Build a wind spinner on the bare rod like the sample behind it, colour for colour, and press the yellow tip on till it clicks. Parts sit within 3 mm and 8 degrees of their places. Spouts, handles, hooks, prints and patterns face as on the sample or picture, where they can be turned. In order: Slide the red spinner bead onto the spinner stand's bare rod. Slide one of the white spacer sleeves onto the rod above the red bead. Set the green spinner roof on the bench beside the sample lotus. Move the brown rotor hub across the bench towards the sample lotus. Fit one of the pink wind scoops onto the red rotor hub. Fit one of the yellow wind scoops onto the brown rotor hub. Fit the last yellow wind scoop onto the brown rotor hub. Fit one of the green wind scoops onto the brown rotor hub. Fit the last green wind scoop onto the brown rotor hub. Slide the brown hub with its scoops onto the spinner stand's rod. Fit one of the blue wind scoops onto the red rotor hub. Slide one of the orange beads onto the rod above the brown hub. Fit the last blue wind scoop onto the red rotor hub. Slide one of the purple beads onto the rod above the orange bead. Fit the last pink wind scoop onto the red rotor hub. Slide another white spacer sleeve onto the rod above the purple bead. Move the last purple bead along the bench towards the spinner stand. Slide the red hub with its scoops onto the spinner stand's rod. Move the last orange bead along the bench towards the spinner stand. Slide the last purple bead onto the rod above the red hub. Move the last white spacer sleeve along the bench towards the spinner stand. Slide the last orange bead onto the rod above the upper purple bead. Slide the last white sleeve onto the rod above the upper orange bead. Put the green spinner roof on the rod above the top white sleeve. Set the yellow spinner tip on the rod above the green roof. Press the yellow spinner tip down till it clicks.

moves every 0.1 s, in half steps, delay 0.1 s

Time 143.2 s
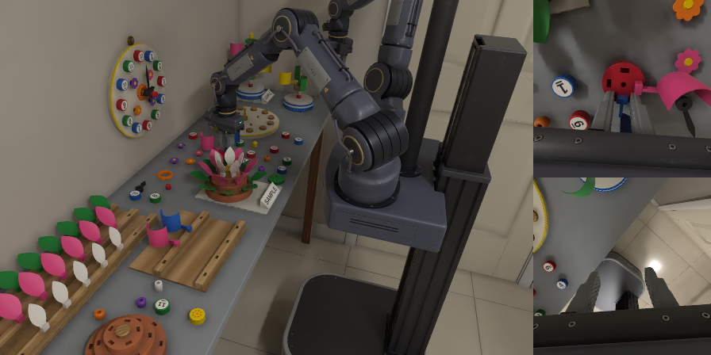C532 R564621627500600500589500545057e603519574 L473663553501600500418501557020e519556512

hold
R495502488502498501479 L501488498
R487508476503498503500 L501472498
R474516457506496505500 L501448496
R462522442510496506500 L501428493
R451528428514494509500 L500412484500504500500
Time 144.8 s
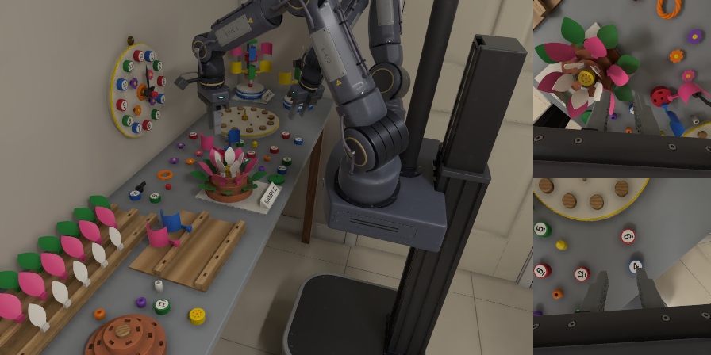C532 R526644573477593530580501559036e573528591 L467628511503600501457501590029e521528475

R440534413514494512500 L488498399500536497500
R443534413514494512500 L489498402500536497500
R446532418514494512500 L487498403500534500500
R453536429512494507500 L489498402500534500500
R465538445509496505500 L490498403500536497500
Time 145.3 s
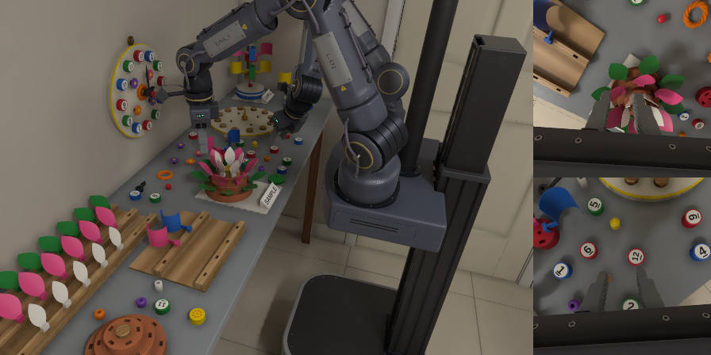C532 R510654550467586540577500564036e535543577 L463628484505600500490501599029e520526458

R480534468505498504500 L489500404500536497500
R493526489 L489506404500536500500
R501514498 L489522404500536500500
R503504500 L489540410498532499500
L491564424498528499500
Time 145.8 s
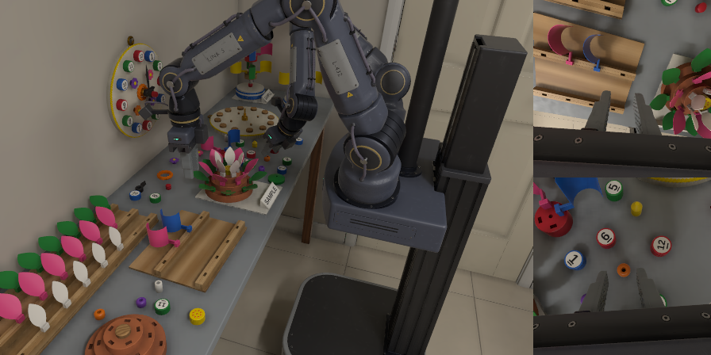C532 R507660546465584541576500565036e527550571 L459634457506600498523500597029e518528446

L493580447500520500500
L497584466500512500500
L500574484500506500500
L501552496
L503530500
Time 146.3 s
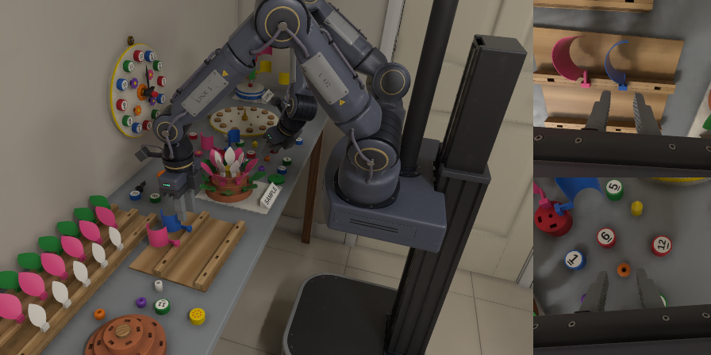C532 R507660546465584541576500565036e528550571 L458654449507600498534500594029e506537445

L503512503
hold
L502498501
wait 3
R503500503 L502498501
R502500504 L503498503
hold
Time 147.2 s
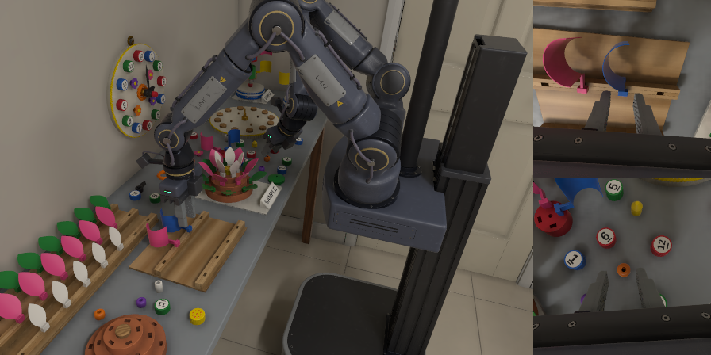C532 R507660546465584541576500565036e528550571 L458656449507600498534500594029e505538445

R502498501502500501500 L502498501
L502498501
hold
R500504503
R498510506e492514509
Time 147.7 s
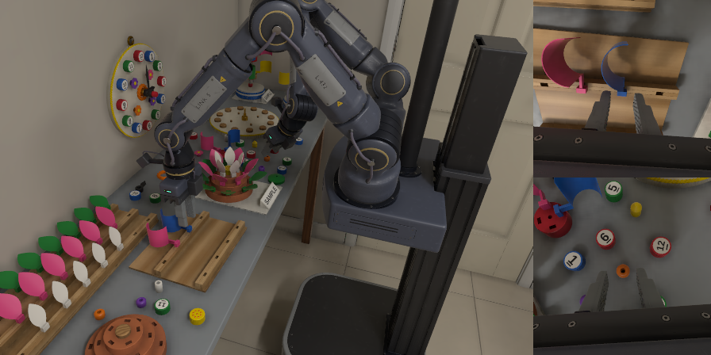C532 R507660546465584542576500565036e527550571 L458656449507600498534500594029e505537445

R497516510
R494522513
R493522512
R494516508
R498510506
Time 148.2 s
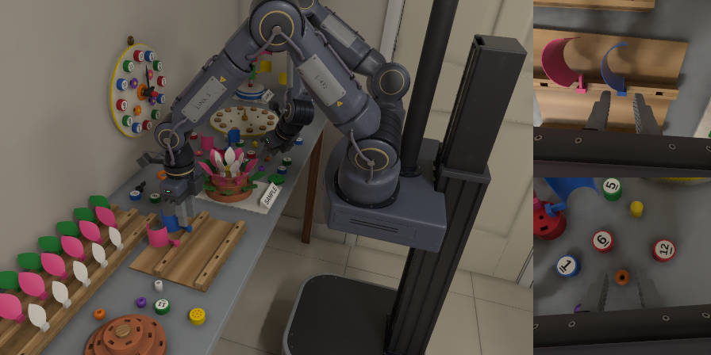C532 R505665549465584542576500565036e525555573 L458656449507600498534500594029e505537445

R500504503
hold
hold
R503498500499500502464
hold
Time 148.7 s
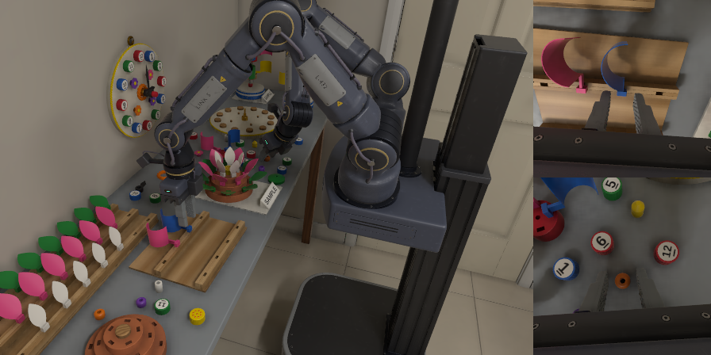C532 R505666549464584541576500565036e524555573 L458656449507600498534500594029e505537445

R502500501500500500500
R502500501
hold
hold
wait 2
R503486500
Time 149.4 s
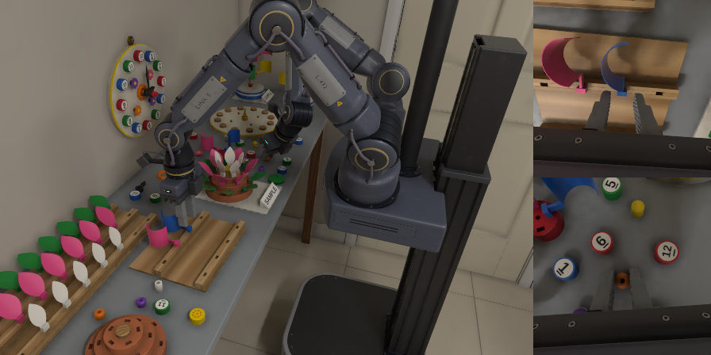C532 R505666550464584541576500565019e524555573 L458656449507600498534500594029e505537445

R502472501
R503448503
R505426507500502500500
R507408519500508500500
R510402537500514500500
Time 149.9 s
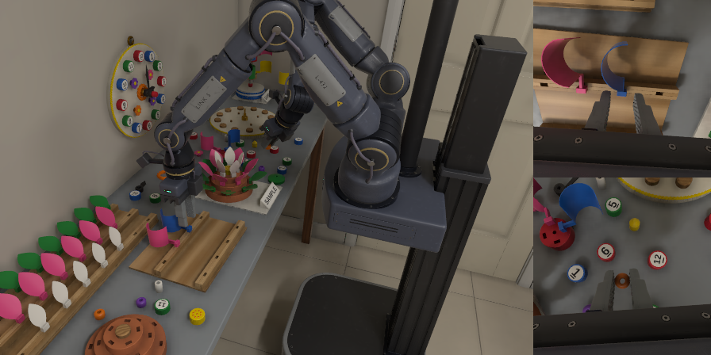C532 R505650551465584542578500563019e537542577 L458656449507600498534500594029e505537445

R516410558500522500500
R523422575500528500500
R527438588500534500500
R529454595501536498500e579476530
R528462597501536498500
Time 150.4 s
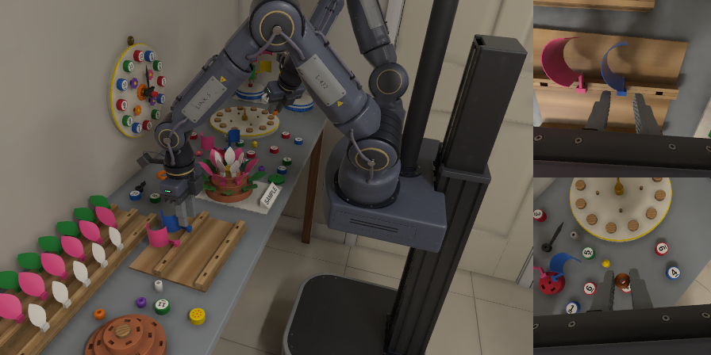C532 R511631572478584549592500540019e564528586 L458656449507600498534500594029e505538445

R528464597502536501500
R529464595502536501500
R529464595500536500500
R529464595500536500500
R531464597503538500500
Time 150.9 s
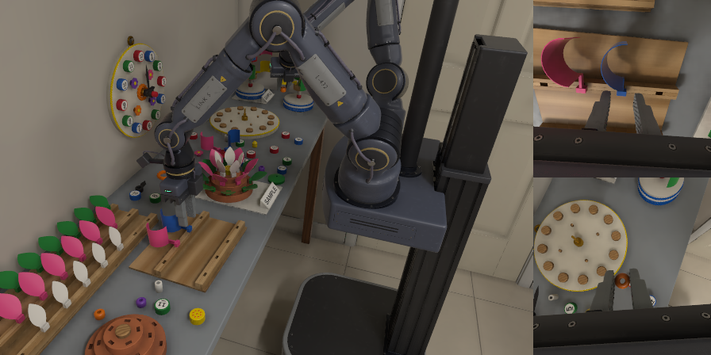C532 R519621599496584554600500506019e581524587 L458656449507600498534500594029e505538445

R531464594503538500500
R531464594500538500500
R531464594500536500500
R529464593503536500500
R529464593503536500500
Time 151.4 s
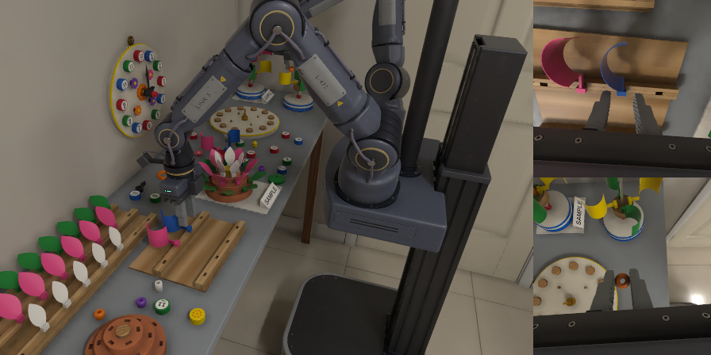C532 R527611625516584552596500471019e586524587 L458656449507600498534500594029e505538445

R529464593500536500500
R531464591500536500500
R531466591502536501500e485516527
R529466590503536500500e481520531
R529464590501536498500e474524533
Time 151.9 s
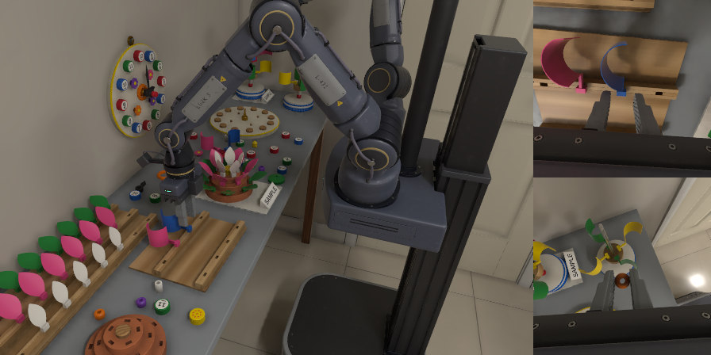C532 R535602651533584543579500439019e583527593 L458656449506600498534500594029e505537445

R524468580500530500500
R523476566502526501500
R516494543503518500500
R509510521501508498500
hold
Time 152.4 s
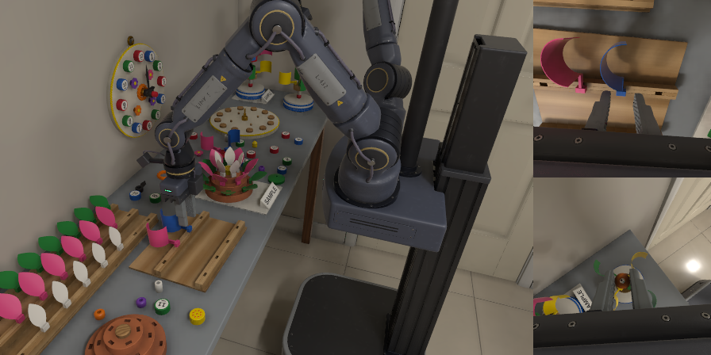C532 R539599666542584536565500424019e577533600 L458656449506600498534500594029e505537445

hold
R501498498502500501500
R501500498
hold
hold
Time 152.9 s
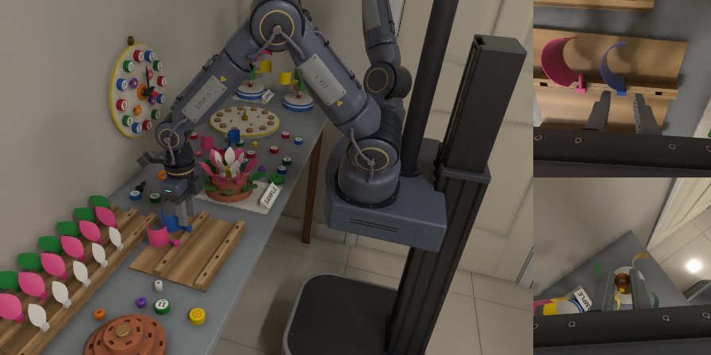C532 R539599667541584536565501424019e577533600 L458656449506600498534500594029e505537445

R501506498
R501514498499500502500
R501518498
R503520497
R503526497
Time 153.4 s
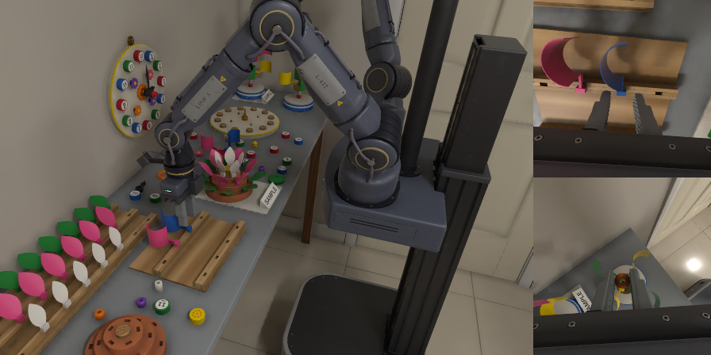C532 R539603666541584536565500424019e577533601 L458656449507600498534500594029e505537445

R501532498
R501552498
R501570498
R501582498
R501584498e482530527
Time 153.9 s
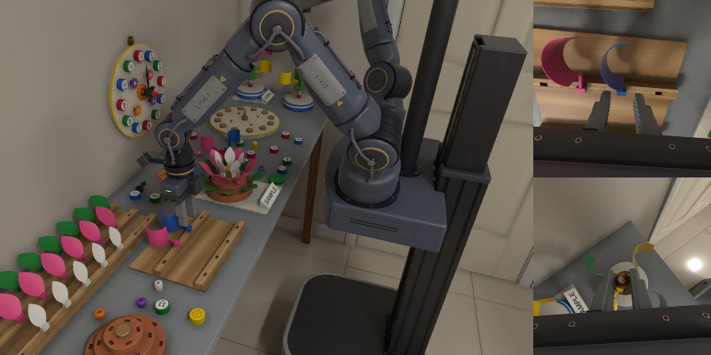C532 R539619666541584536565500424019e573537604 L458656449506600498534500594029e505537445

R501580498
R501572498
R501552498
R503536500
R501524498
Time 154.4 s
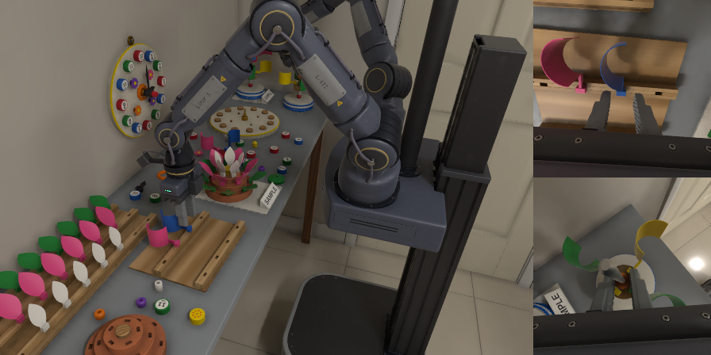C532 R539637666541584535565500424019e569544609 L458656449506600498534500594029e506538445

R501516498500500500510
R501508498500500500506
hold
hold
hold
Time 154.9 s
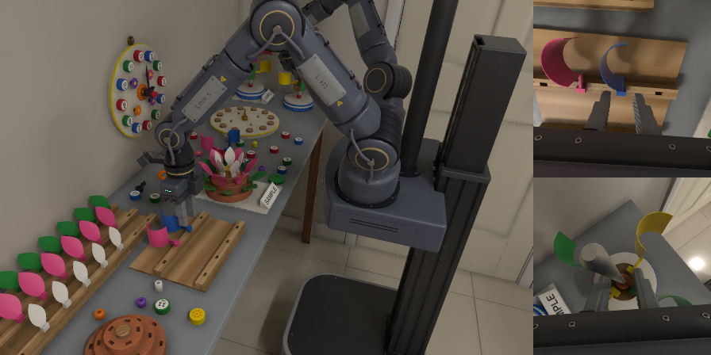C532 R539640666541584535565500424025e569545610 L458656449506600498534500594029e506538445

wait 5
R503498497
hold
hold
hold
R501498498 L501508498
